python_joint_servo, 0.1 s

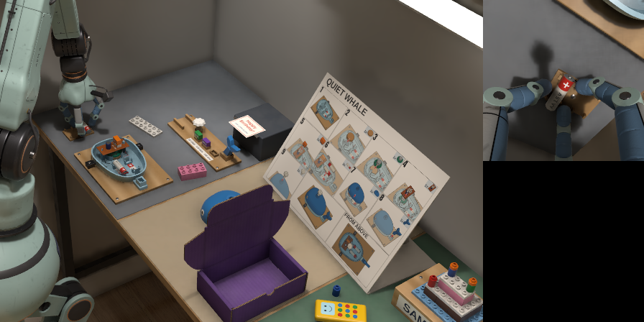R joints -44 15 130 -24 26 -115, 251 252 22, 7 0 -100, -100 0 -7, 32, tips 0 -24 147, 21 12 147, -20 12 147. Torso joints 166. Base. Camera -413 -1255 1204, 49 62 -62, 81 -58 6
arm.servo_j([-0.774, 0.255, 2.273, -0.423, 0.459, -2.005])
arm.gripper.move(0.032)
arm.move_thumb(0.000, -0.024, 0.147)
arm.move_index(0.021, 0.012, 0.147)
arm.move_middle(-0.020, 0.012, 0.147)
torso.move(0.166)
base.move(0.000, 0.000, 0.000)

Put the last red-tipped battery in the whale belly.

arm.gripper.move(0.022)
arm.move_thumb(0.000, -0.019, 0.147)
arm.move_index(0.017, 0.010, 0.147)
arm.move_middle(-0.016, 0.009, 0.147)
